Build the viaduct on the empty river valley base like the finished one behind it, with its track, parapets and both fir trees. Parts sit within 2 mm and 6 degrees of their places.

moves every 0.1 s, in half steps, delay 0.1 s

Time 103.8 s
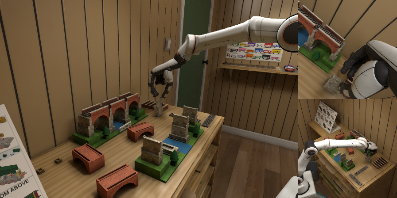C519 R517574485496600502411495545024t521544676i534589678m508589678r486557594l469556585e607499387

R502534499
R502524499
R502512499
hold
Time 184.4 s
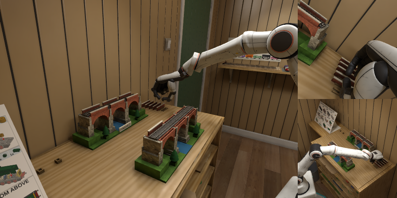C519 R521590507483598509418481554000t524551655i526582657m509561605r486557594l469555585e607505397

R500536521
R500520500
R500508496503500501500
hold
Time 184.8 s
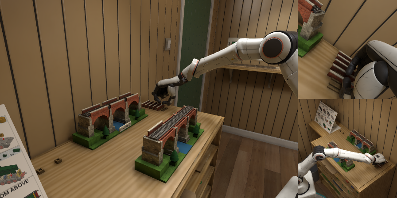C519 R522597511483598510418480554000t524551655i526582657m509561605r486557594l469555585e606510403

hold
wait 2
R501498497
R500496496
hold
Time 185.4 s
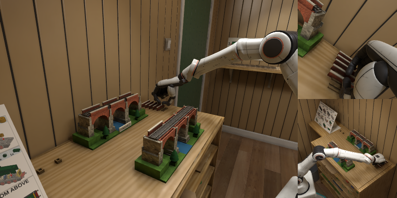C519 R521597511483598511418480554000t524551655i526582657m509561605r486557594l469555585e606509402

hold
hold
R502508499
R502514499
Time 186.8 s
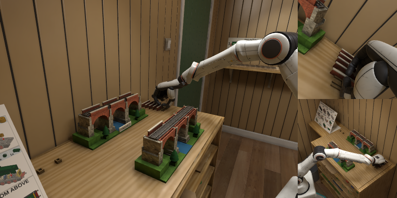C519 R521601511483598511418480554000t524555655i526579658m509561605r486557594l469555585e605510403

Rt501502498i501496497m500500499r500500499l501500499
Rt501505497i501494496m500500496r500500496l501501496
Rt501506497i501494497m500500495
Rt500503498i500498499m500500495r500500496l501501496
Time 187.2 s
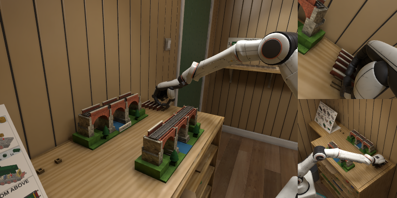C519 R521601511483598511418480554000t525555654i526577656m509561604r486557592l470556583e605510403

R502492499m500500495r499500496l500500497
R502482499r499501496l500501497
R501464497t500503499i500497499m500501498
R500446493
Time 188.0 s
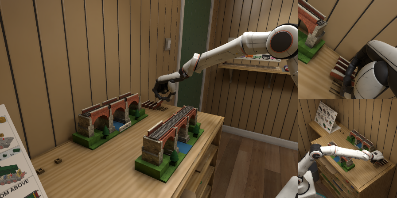C519 R521589503483598511418480554000t524556654i526577657m509563596r486558585l469558577e608503395

R502466383500500496500t501507497r500501497
R502466383499500494500i501493497m500501497r500501497l501501498
R500466384500498493500m500501497r500501497l500501498
R500468384499498494500
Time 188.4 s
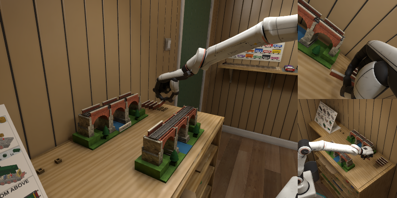C519 R521581479486598513418482554000t524556654i526576657m510563592r486560582l469559574e614492375

R502468383499500494500
R502466383499500494500
R502466383499498494500
R502466383499498494500
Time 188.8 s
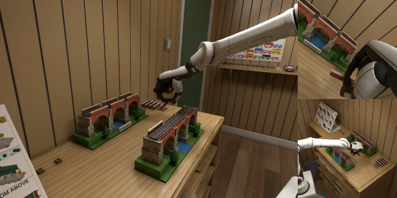C519 R521574454490598514417484554000t524555655i526576657m510564590r486560580l469559573e624487357

R501466386499500494500
R500466384497500495500
R500472393497498495500
R500480408499498494500
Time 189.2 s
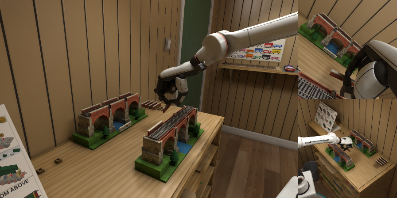C519 R521567428493599515417486554000t524555655i526576657m510564589r486560580l469559573e637486345

R500494436
R501510469
R500518493
R500512500
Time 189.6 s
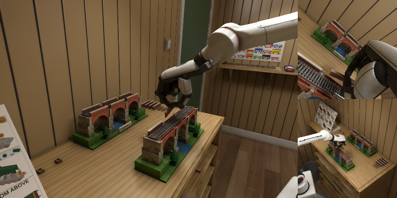C519 R521566414495599515416488553000t524555655i526576657m510564589r486560580l469559573e644487342

hold
hold
hold
hold
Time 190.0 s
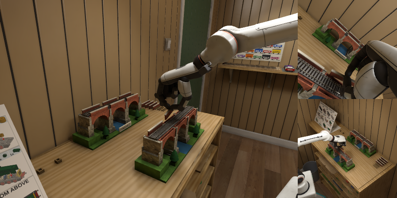C519 R521567414496599514416489553000t524555655i526576657m510564589r486560580l469559573e643487342

hold
R501500502
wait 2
R503498501
hold
R503500501498502501500
R503504501493504504500t501508496r499501499
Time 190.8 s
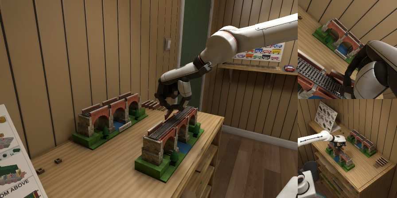C519 R521568414495599514416489553000t524555655i526576657m510564589r486560580l469559573e643487342

R504508502488504507500
R504508502487504510500
R504508502491504508500
R504508500
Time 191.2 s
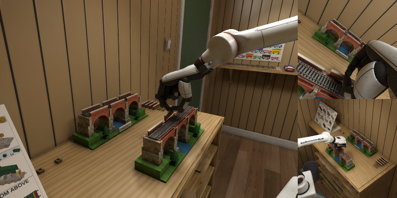C519 R521569414491599506418489557000t524555655i526576657m510564589r485561579l468559573e643487342

R502508499
R502506499
R502504499
R502504499
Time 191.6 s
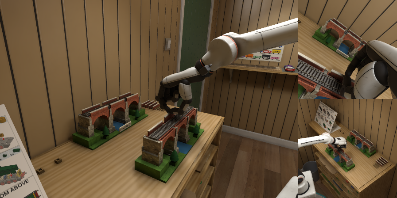C519 R522571414490599506419489557000t524555655i526576657m510564589r485561579l468559573e643487342

R500504500
R499502498
R501502497
R503504501497500502500
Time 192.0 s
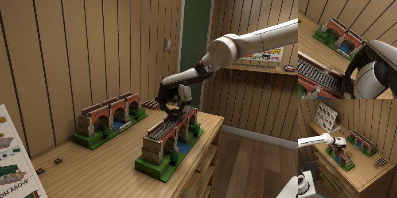C519 R521572414490599506419489557000t524555655i526576657m510564589r485561579l468559573e642487342

R502506503493500504500
R503506505491500505500
R505504504490500506500
R504504502492500507500
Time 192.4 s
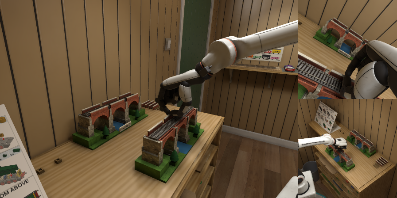C519 R521573414487599500419489558000t524555655i526576657m510564589r485561579l468559573e641487342

R501502502496500505500
R501500502
hold
hold
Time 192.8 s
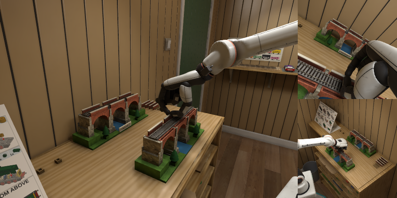C519 R521574414485599497419489558000t524555655i526576657m510564589r485561579l468559573e641487342

Rt501504498i501497498
Rt501500500i500499500
Rt500499500i500501500
Rt500498500i500502500
Rt500497500i500503500
Rt500496500i499504500m500500501r500500501l500500501
Rt500498500i499504500m500499507r500499502l500500504
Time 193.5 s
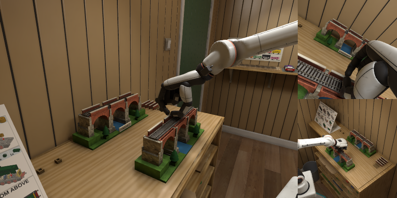C519 R521574414485599498419489558000t524554655i526578657m510564589r485561579l468559573e641487342

Rm499499508r500497509l501497507
Rm500496508r500498506l502495506
Rm500497506r501496506l502497506
R503494501i500500499m500498505r501498505l501498504
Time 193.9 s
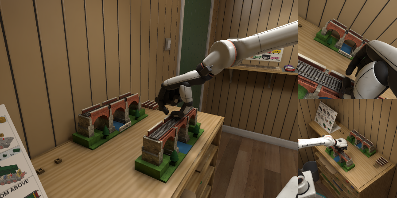C519 R521574414485599498419489558000t524551655i525582657m509562597r486558586l469556579e641487342

R503482501r500498504l501501504
R503472512m500501503r500500503l501500502
R499468535502500499500m500501502r500501502l500501502
R496480565503498501500m500501502r500501502l500500501
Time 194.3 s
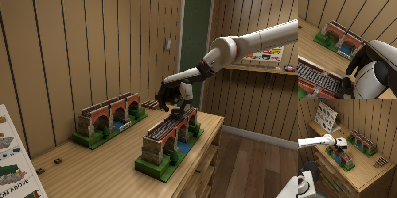C519 R521571415484599498419489558000t524551655i526582657m509560602r486556591l470555584e641487341

R496504593504498500500m499501502
R496522609504500500500m499501502
R496526616505500501500m500501502
R496526613i500499500m500501501
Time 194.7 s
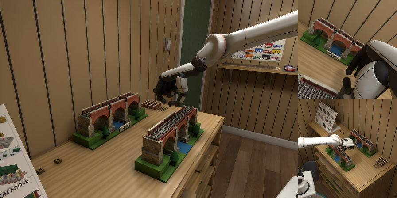C519 R520570434485599500419488557000t524551655i526583657m509561604r486557593l470556585e631486349

R497526615506500503500m500501501
R496526613
R496526613508502502500
R495526614
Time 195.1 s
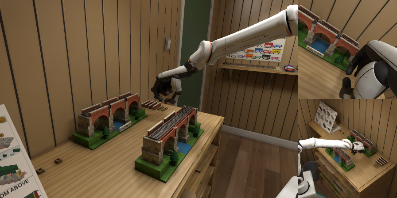C519 R519576459484599502418486556000t524551655i526582657m509561605r486557593l470556585e619489365

R496526616506500503500
R496526613508500502500
R496524613
R495524614508500502500
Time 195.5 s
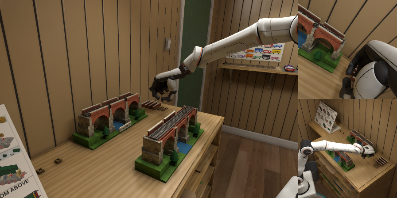C519 R517583485484599505418484555000t524551655i526582657m509561605r486557593l470556585e610496383

R495526611
R495534600506500503500
R497542574506502503500
R497542543506502503500
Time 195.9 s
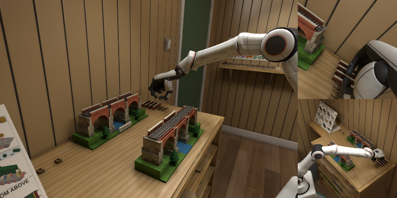C519 R516589509484598508418482554000t524551655i526582657m509561605r486557593l470556585e604509401

R498534517i501499500
R501520502
hold
R501500497503500501500i499500500
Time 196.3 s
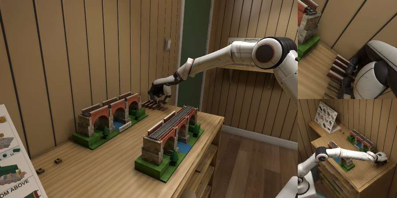C519 R516597515483598510418480554000t524551655i526582657m509562605r486557593l470556585e603514406

hold
hold
R499504498
R499512498
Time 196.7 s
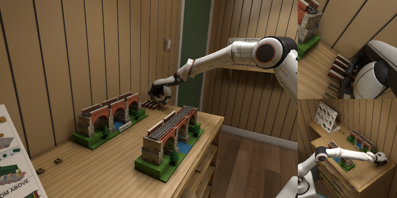C519 R516597515483598511418480554000t524551655i526582657m509562605r486557593l470556585e603514406

R501516497
R502512499
hold
hold
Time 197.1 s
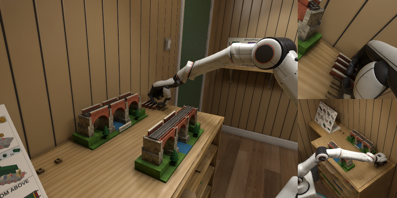C519 R515600515483598511418480554000t524551655i526582657m509562605r486557593l470556585e602514406

hold
Ri501500500m499500500
hold
R502498496
hold
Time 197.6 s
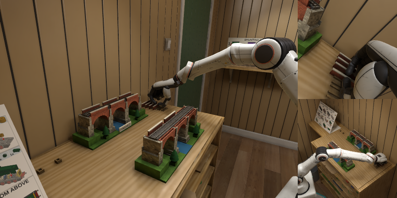C519 R516601515483598511418480554000t524551655i526582657m508562605r486557593l470556585e602514406

Ri499500500m501500500
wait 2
Rt500505500i500495500
hold
Rt500505500i501494500
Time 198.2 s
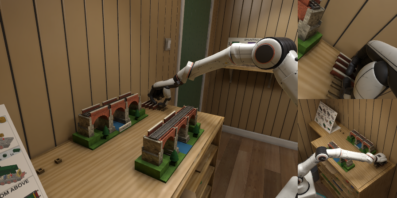C519 R516601514483598511418480554000t524552655i526581657m509561605r486557593l470556585e602514406

Rt500500499i500498500
Rt500501499i500497498m500500499l501500499
Rt500503498i500496497m500500496r500501497l501501497
R502494499r500500496l501500496
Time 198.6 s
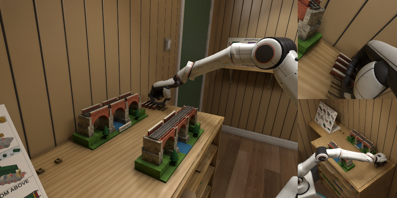C519 R516601515483598511418479554000t524555655i526578657m509561605r486557593l470555585e602514406

R502482499m500500496r500500496l500500496
R501464497m500500496r499501497l500500497
R501446495r499501497
R507442473501500497500t501504498m500501497l500501498
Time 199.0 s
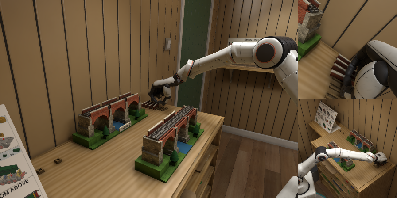C519 R516597514483598511418479554000t524556654i526577656m509562600r486557589l470556580e603513405

R517450437t501505498i501496498m500501497r500501497l500501497
R524458410501500495500m500501496r500501497
R528460396t501506497i501495497m500500496r500501497l501501497
R528462393499500494500t501507497i501494497m500500496r500501497
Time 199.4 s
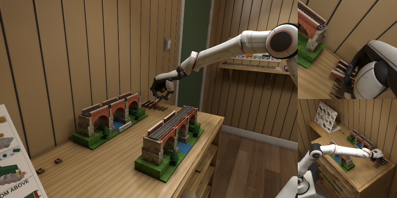C519 R519586503485598512418480554000t524556654i526577656m509563596r486558585l469557577e607503394

R529462391499500494500m500501497r500501497l500501497
R527460392500498493500m500501497r500501497
R528462393499498491500
R528462393m500500498r499502498l500501499
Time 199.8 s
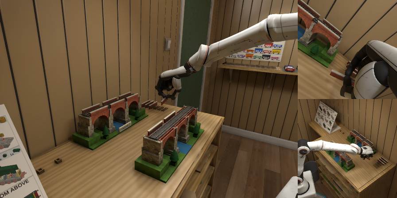C519 R525578479488598514418482554000t524556655i526577657m510564591r486559582l469558574e616491373

R530462392498500492500
R529460391498500492500
R528462393498498492500
R528468401
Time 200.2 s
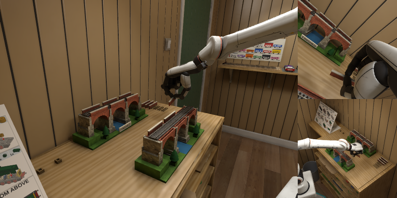C519 R531570456492599515417485554000t524556655i526577657m510564590r485561580l468559573e628486354

R524476414499500494500
R517492442
R507510473
R501518495
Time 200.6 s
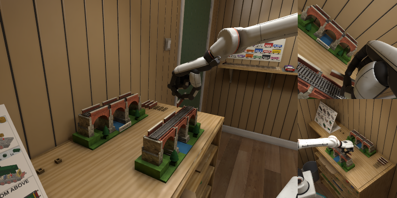C519 R536565438495599516417487554000t524556655i526577657m510564590r485561580l468559573e640487340

hold
hold
R500498500499500498500
hold
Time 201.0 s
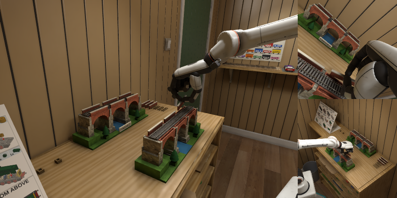C519 R537567437495599514416488554000t524556655i526577657m510564590r485561580l468559573e639487341

hold
hold
R503502501493500504500t502507496r500501499l501500499
R503506501487502510500
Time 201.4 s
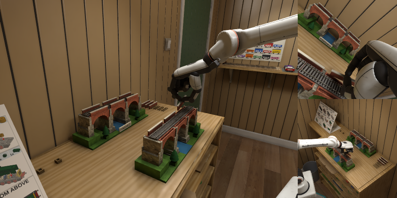C519 R536567437496599514416489554000t524556655i526577657m510564590r485561580l468559573e639487341

R504510502484504512500
R504510502485504511500
R503508501490504506500
R502510499
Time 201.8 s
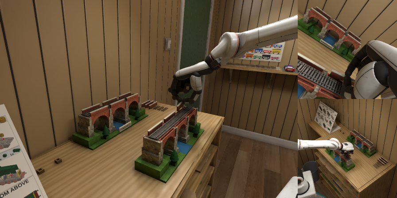C519 R536569437489599504418489557000t524556655i526577657m510564590r486561579l469559572e637487342

R502508499500500500500
R502506499
R502504499
R502504499
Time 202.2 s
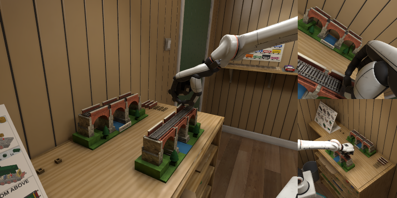C519 R536571437488599502419489557000t524556655i526577657m510564590r486561579l469559572e637487343

R499504498
hold
R501504497498500501500
R502504499495500503500
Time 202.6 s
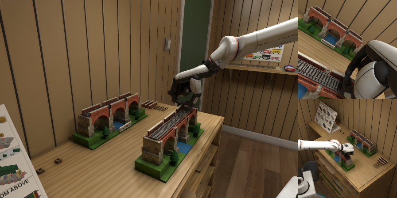C519 R536572437488599502419489557000t524556654i526577657m510564590r486561579l469559572e636486343

R504506502491500505500
R505504504491500508500
R503504505492500507500
R502504503493500504500
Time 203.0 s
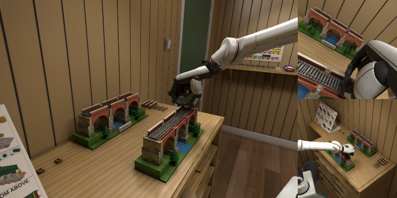C519 R536573437485599497419489558000t524556654i526577657m510564590r486561579l469559572e635486344

hold
hold
hold
Rt501504498i500497499
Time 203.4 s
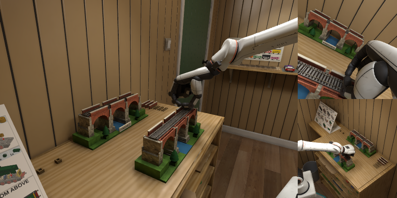C519 R536574437483598494419490558000t524556654i526577657m510564590r486561579l469559572e634486345

Rt499500500i500499500
Rt500499500i500501500
Rt500498500i500502500
Rt500497500i500503500
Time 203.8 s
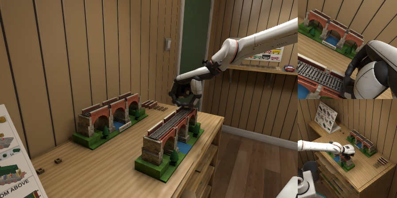C519 R536574437483598494419490558000t524556655i526577657m510564590r486561579l469559572e634486345

Rt500497500i499503500
Ri499503500m500499505r500498503l501498503
Rm500498509r500499505l500498505
R502492499i500501500m499498511r500497510l501497508
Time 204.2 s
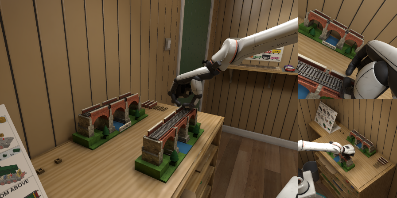C519 R536574437483598494419490558000t524552655i526581657m510563592r486560581l469558573e634486345

R502482499m499500506l501498507
R498472513m499502505r500500505l501500504
R490468534503500501500m500500503r500500503l501500502
R481480562504498500500m500500503r500500503l501500503
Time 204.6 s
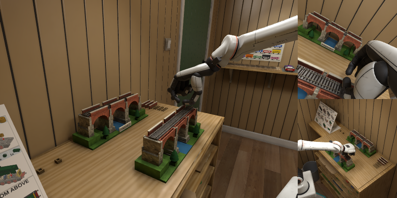C519 R536570439483598494419489558000t524552655i526582657m509562601r486558590l469556581e634486345

R473502589507498500500m500500503l500500502
R466520605507500500500m500500503r500499502l500500502
R465524611505500501500r500499502
R467524610506500503500l501499501
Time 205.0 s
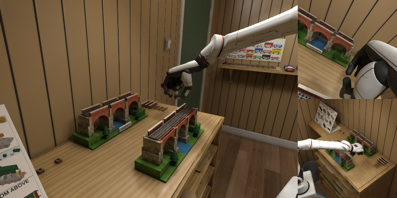C519 R529571459484599498418488557000t524552655i526582657m509561605r486558593l469556584e625487359

R468524609508500502500
R466524608510500501500
R465524611510502501500
R466524608509502504500
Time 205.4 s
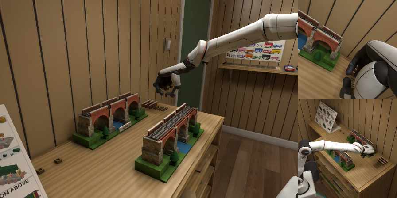C519 R521576484484599502418486555000t524552655i526582657m509561605r486557594l470555584e614494379

R466524605509500504500
R467528607509500504500
R466534605509500504500
R473548585511502503500
